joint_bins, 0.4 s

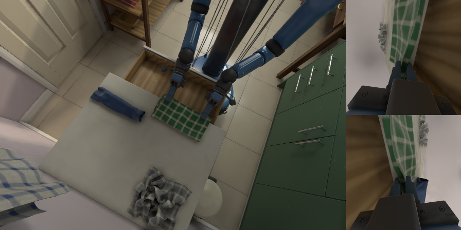R joints -11 -14 108 -15 -27 -74, 547 -153 790, 92 6 -38, 38 3 93, 15. L joints -30 -8 103 -40 -36 -46, 550 40 790, 92 -10 -38, -38 4 -93, 15. Torso joints 587. Base. Camera 845 -55 1521, -30 -6 -95, -43 90 8

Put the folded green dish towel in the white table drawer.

129 128 130 132 126 126 19 128 128 130 130 126 125 16 128 128 128 128
